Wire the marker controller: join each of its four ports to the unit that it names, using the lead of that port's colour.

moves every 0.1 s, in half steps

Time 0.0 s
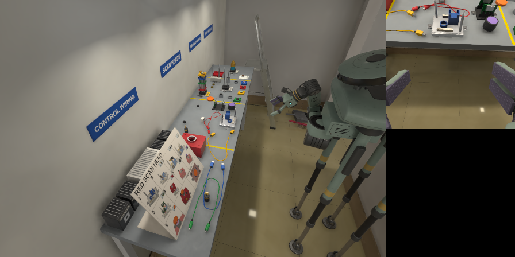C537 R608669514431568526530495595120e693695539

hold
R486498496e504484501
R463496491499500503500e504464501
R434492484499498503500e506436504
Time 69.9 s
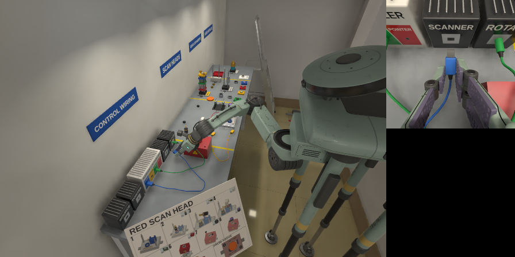C537 R465690446443580518530500595016e571647492

R489504504486500450500
R482504504484500444500
R478504505483500447500e415482465
R477504506486500458500
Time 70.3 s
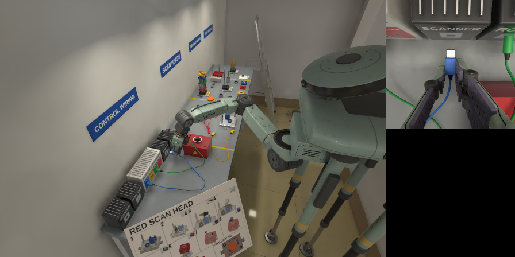C537 R463691447473596508529500596016e555642486

R479502507491500473500
R481502506498500486500
R481500506
R483500506
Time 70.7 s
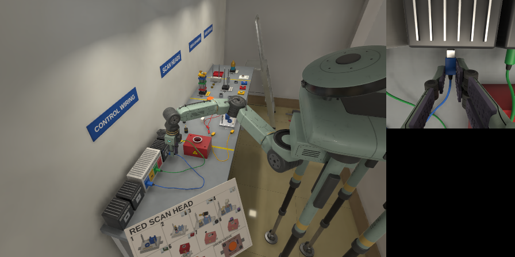C537 R458692449491600503529500596016e546642482

R485500505501500502500
R484500508501500504500
R479502507
R475502508502500506500
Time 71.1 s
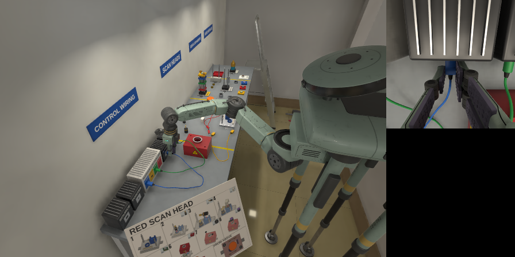C537 R455692450490599503529500596016e544643481

R473502509
R477502507
hold
hold
R481502506
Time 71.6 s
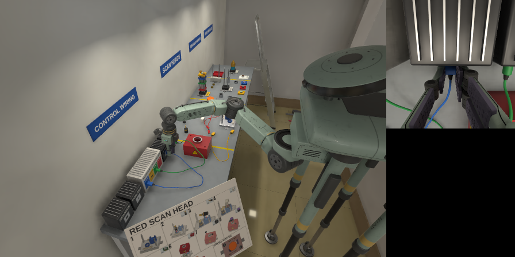C537 R454692450491600503530500596016e542643480

R490502503500500506500e505496503
R502500499499500503500e509490503
R504500499e508496504
hold
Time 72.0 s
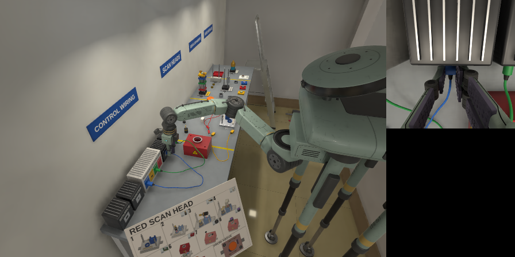C537 R454692450490599503530500596016e543642481

hold
hold
R502500499499498498512
hold
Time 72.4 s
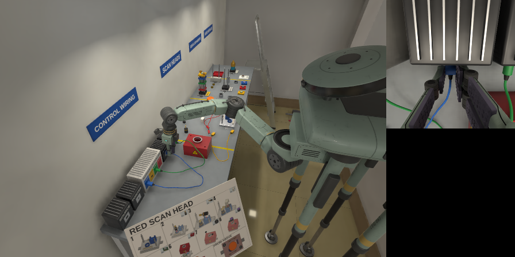C537 R454692450490599503529500596017e543643481

hold
hold
hold
hold
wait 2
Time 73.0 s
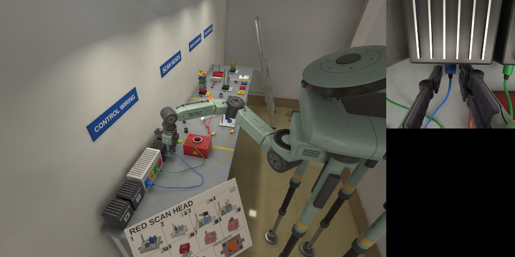C537 R454692450491600503529500596028e544643481

R510478497
R520458496501504504503
R531444505506514517500
R537446517508526531500e581468530
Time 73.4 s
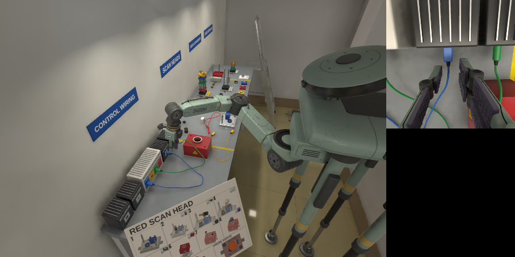C537 R458684450485599505533500594028e549639483

R538452527507534542500e602472534
R537462530505538549500e607486532
R538466532504538551500
R537466530500536552500
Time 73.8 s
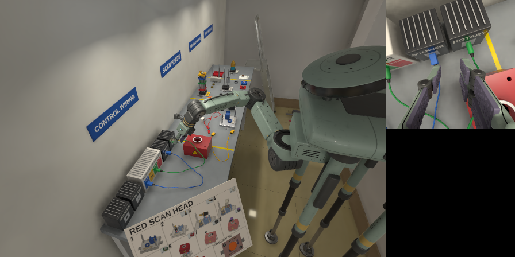C537 R467674457452585520557514581031e571636489

R538466532497534554500
R539470536493534555500
R546476544485536549500
R553484554478540543500
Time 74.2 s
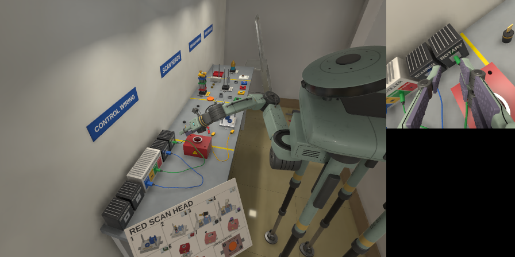C537 R475668464431566529565540565031e593644493

R561494564469544533500
R565504571463546527500e586560493
R566508573461546521500
R568514572459546518500
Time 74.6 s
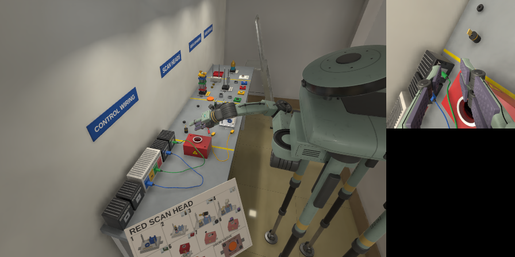C537 R491668480429559538569569522031e612658492

R564520567456546508500
R557522557455544498500
R547528541456538483500
R539534529456534468500
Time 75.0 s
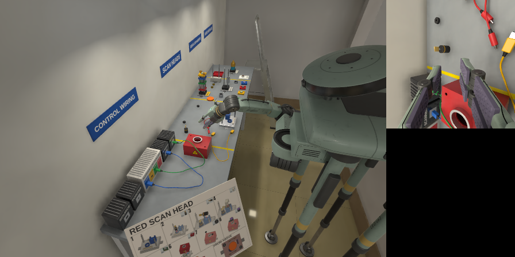C537 R502673491441572537571568482031e619664490

R531534517458532461500e459442511
R529532512460532456500
R529532512464532455500
R527532512469532456500e445444505
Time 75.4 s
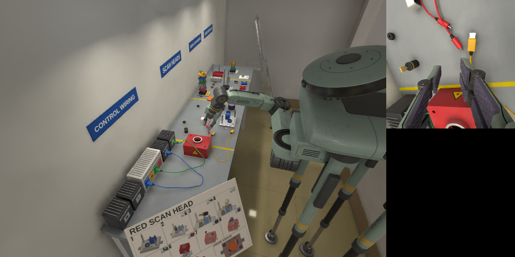C537 R508680494473594522578534448031e609653492

R527530510473530456500e453422497
R524526509479528461500e459418490
R517528507487520473500e468452494
R510530505492512484500
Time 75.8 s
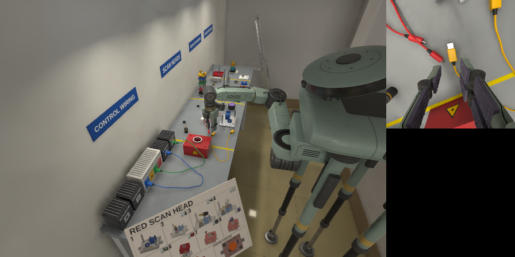C537 R514688496505600508571502429031e600639491

R505520503
hold
hold
hold
R507508508500488500492
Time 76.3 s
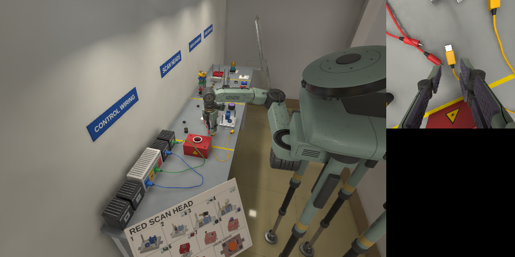C537 R514689496507600507570500428031e599640492

R514516517500476500500
R520526521500472500500
R520532521500472500500
R513534513500482500500
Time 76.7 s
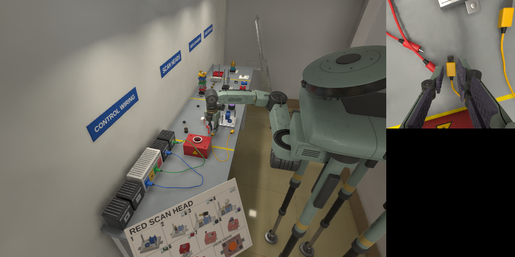C537 R518694500506600508582500443023e604645492

R503534503e507514502
R495524491e496504501
R491512484
R487504481
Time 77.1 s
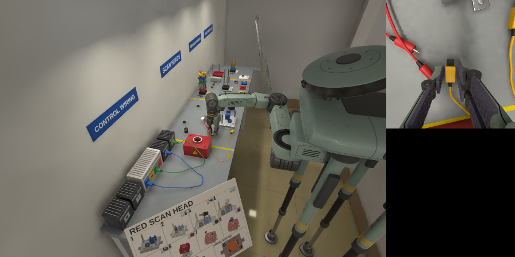C537 R517700500505600508584500445023e604647492

R488502483
R492502488
hold
hold
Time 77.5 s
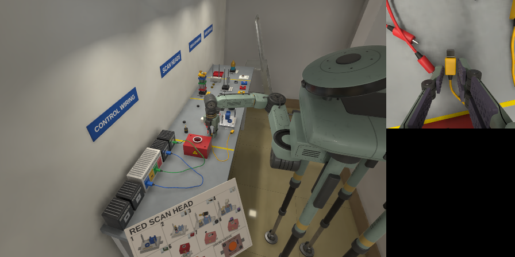C537 R516700497505600508584500445023e602647493

hold
hold
R500500500500502500500
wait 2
R500500500500500500477
hold
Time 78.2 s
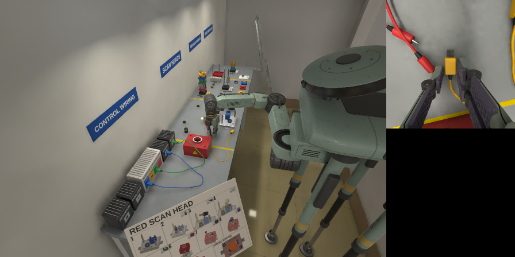C537 R515700497506600508583500444023e602647493

hold
hold
hold
hold
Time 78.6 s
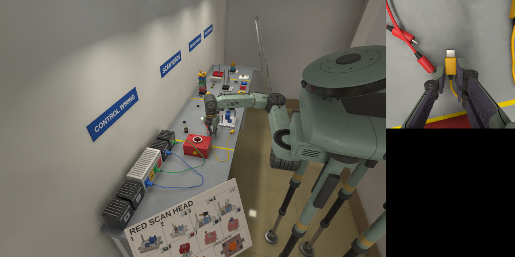C537 R515700497506600508583500444016e602647493

hold
hold
R500476500
R499450498501498502500
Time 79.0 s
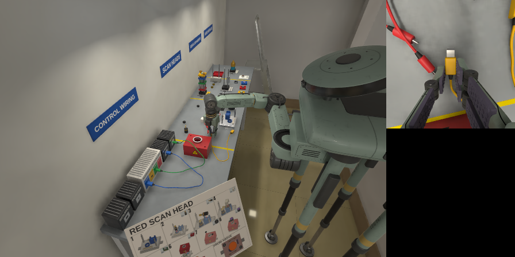C537 R515698497505600508583500444015e602646493

R506422487505492509500e520464489
R514404472510486518500e545462483
R525400454516474530500e574476476
R533408439523466539500e600502471
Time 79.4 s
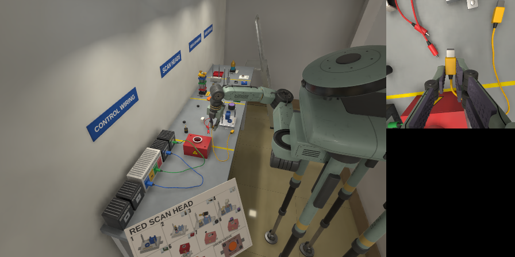C537 R518679491491598515588515455015e611639489

R535412427528462539500e599514470
R531416420527460537500e583522471
R519420412528458533500e558522479
R507430405525460525500e524510490
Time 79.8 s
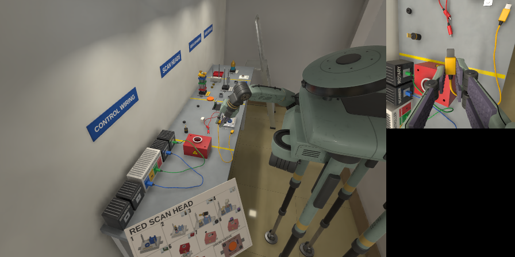C537 R525661474458586528588546487015e629643483

R492438397521462518500e494492502
R479446391517462513500e473472507
R470452390514464510500e451460512
R466458389513464506500e438448510
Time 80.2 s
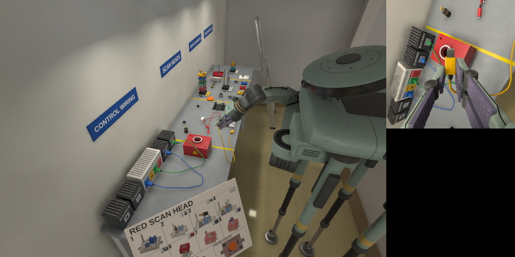C537 R521648451442577527581555518015e624637484

R466460389513464506500e432444505
R466460389513464506500e430440500
R463458388515466508500e409440498
R461460387517466507500e365456506
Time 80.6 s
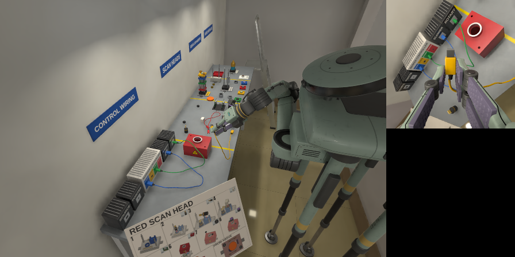C537 R514640428433571519571555544015e608623484

R453466389518466509500e353462500
R444476394520466508500e344468486
R433488398521468508500e326484475
R423498405521470506500e328498464
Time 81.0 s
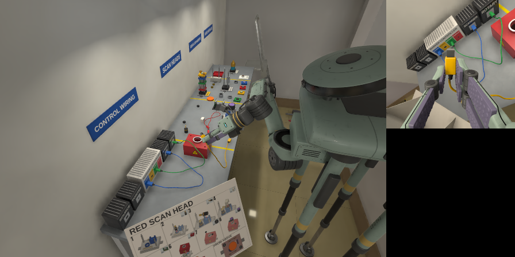C537 R504634407426566513557551565015e574617481

R414510412523470505500e346508454
R411518420523472505500e364522450
R406524426523472505500e380530449
R405528428522472503500e397532448
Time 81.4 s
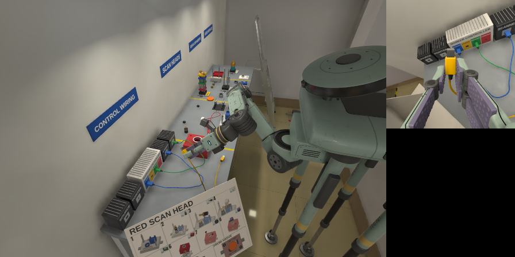C537 R483637387422562507538538584015e543619470

R406536432522470503500e411538453
R409548435523470505500e421550458
R414566442522468503500e437554468
R421578450520468502500e458548482
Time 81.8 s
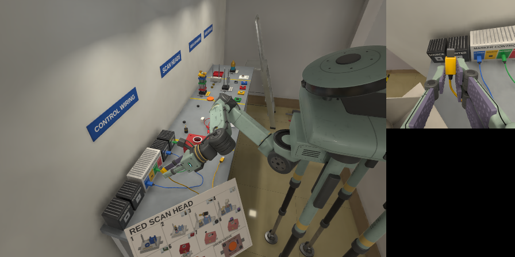C537 R464648373420560500517523596015e526628460

R431588462516468503500e473546494
R435600469515468501500
R440606471513468502500
R441606475513468502500
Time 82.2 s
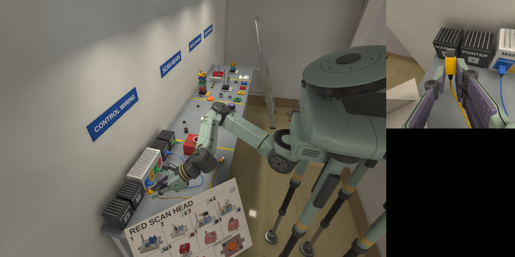C537 R451665365420560491497512599015e520639459

R444602476512470504500
R451590480510474505500
R463572485508478504500
R474548492505486503500
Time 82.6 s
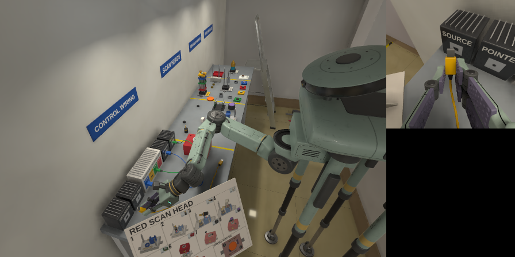C537 R440686359422559479475502597015e517650458

R487524498503492501500
hold
R499502504
hold
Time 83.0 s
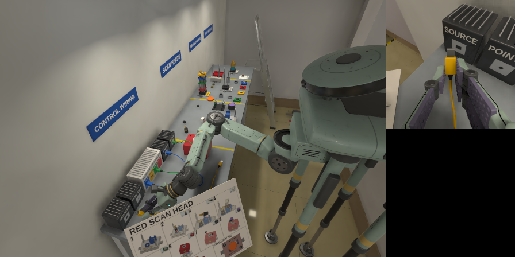C537 R438689359422558476472501596016e516651458

hold
hold
R497502499500508487500
R494504496502516474500
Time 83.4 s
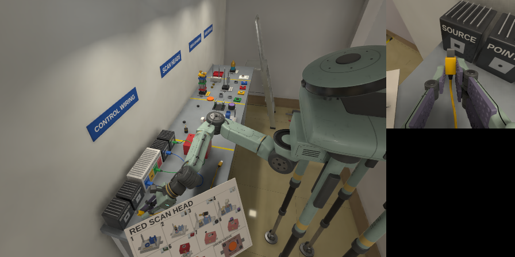C537 R437690359425563479476503597015e516651457

R494504489506524460500
R492504488507530451500
R489504487505536446500
R487504485505538444500
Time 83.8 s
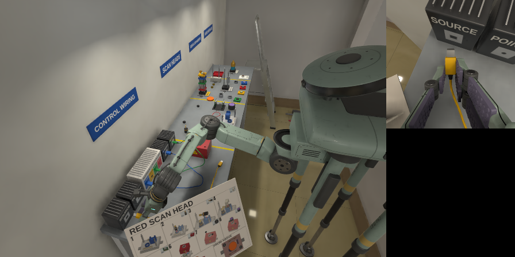C537 R435691356451587497500504600015e508645441

R482504485501538445500e463494392
R477504487496538449500e471502398
R476502491495532458500e479506410
R479502494496524468500
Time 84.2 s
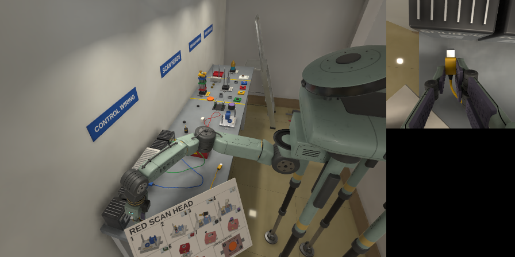C537 R431691354486599503526501597015e501645419

R479502501498516482500
R477500506
R479498507
R483500506
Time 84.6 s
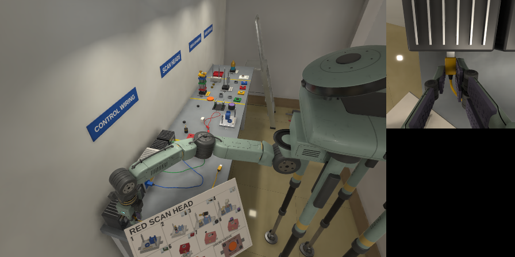C537 R427692354491600503530500595015e500646411

R481502506501500502500
R477500507501500504500
R473502509502500506500
R471502509
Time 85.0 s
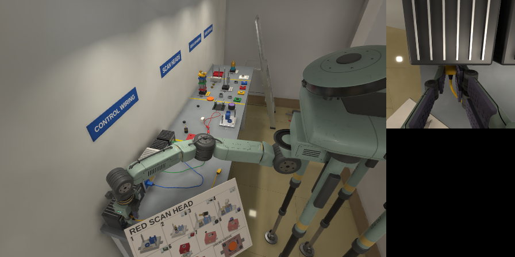C537 R424692355491600504530499595015e500646408

hold
R479502507501500508500
hold
R481502506
R490500503499498504500
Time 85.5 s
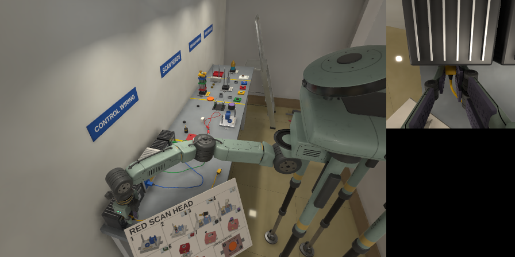C537 R424692355491600504531499595015e500647407

R502500499498498501500
R504500499
hold
hold
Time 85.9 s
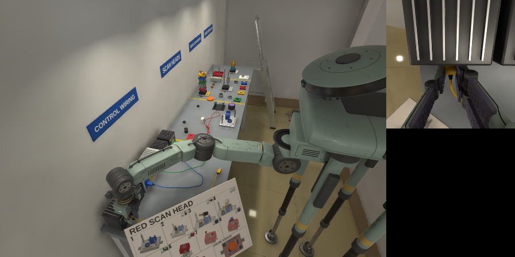C537 R424692355491600503530500595015e499647409

R502500499500500500512
hold
hold
hold
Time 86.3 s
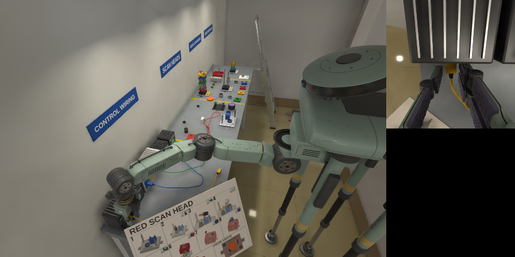C537 R424692355491600503530500595027e500647409

hold
hold
R510478499500502500500
R520456498499504504503e506470519
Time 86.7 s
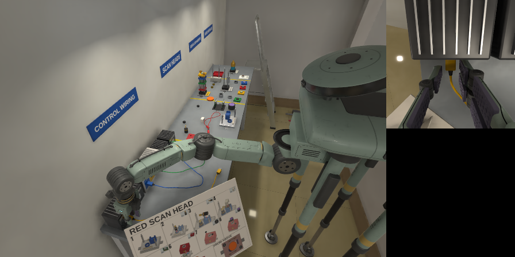C537 R426689355490599503531500595028e500646409

R532450508499510517500
R542458520497516530500
R547466529494522540500
R549472534492526545500
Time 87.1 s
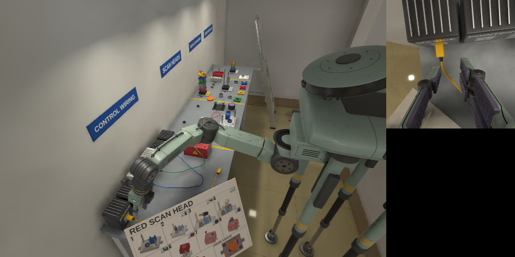C537 R435680359467594503542512590031e504639428

R553478539487528551500
R557478545485528556500e556476608
R564476546480530555500
R576478553474532549500
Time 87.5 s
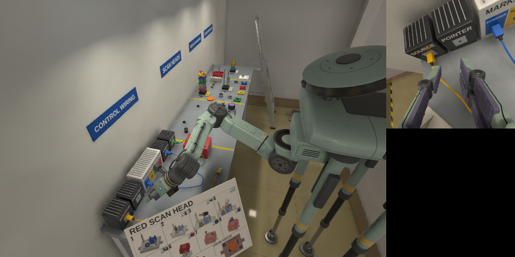C537 R446675368436577504549537579031e516634450

R584482559467534534500
R594488568463538514500
R596494569462540493500e553520565
R599502571463542478500e552520557
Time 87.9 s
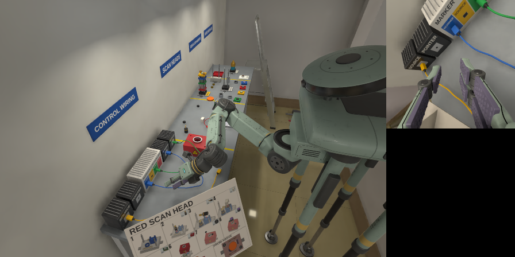C537 R468672383428569504563563546031e528638467

R603508571465544469500
R603514571467546464500
R598518569472548459500e562498543
R597526565476548453500e569480538
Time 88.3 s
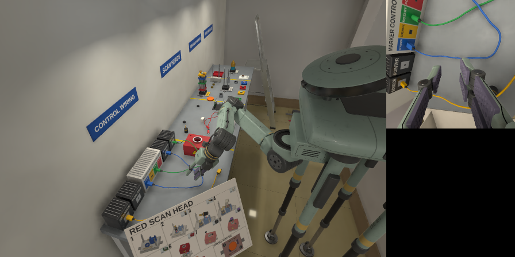C537 R489676399450586507587549506031e541642479

R595530564482548451500e574468533
R591534561486548450500e570472528
R589534559490548449500e559490525
R583530555493546452500e547504520
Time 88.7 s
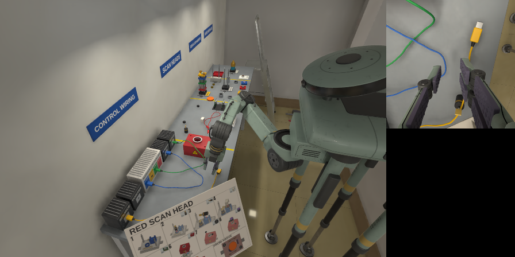C537 R507682410481598509594521474031e556637486

R570528547497538459500e541500516
R549532532499526471500e536486507
R526528517501514483500e528474501
R510516505499506492500e512482498
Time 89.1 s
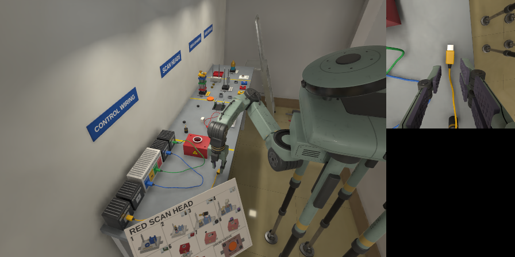C537 R518689418504600509589500455031e565635488

R503504501
hold
hold
R499514503500502500500
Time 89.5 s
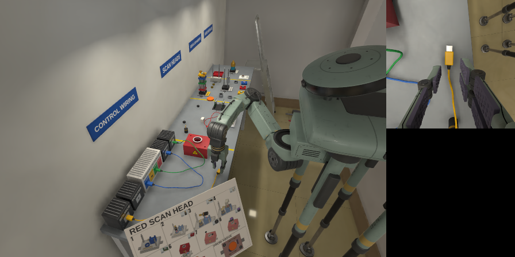C537 R518689418505600508589500454031e565635488

R500530506500506500500
R500538506
R499536504
R500532500
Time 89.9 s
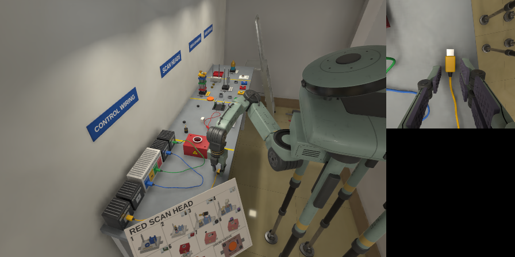C537 R518697419505600508588499452031e565638489

R500524500501500502500
R500514500
hold
hold
R500500500500500500469
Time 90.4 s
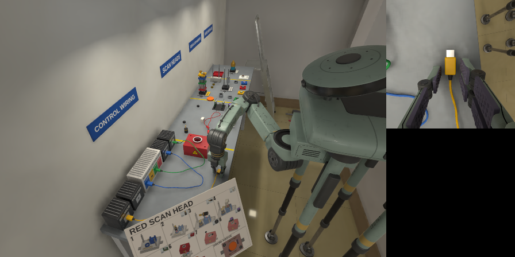C537 R518700419504600508588500452031e565640489

hold
hold
hold
hold
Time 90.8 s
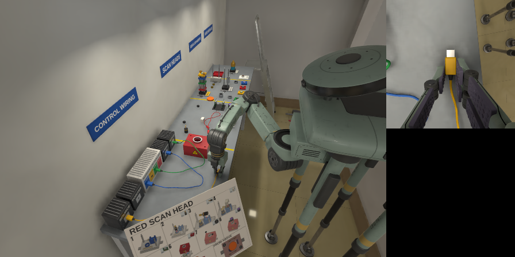C537 R518700419504600508588500452016e565640489

hold
hold
hold
hold
hold
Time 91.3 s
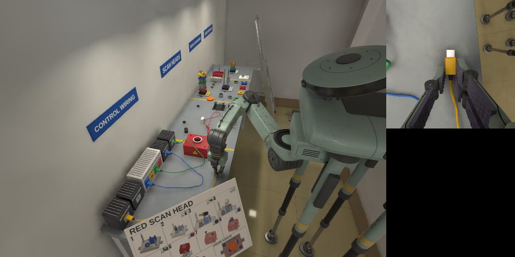C537 R518700419504600508588500452015e565640489

R510480492501506497500e501480496
R526460483500514494500e500464487
R547452464500530487500e495454485
R565458447499546484500e491448478
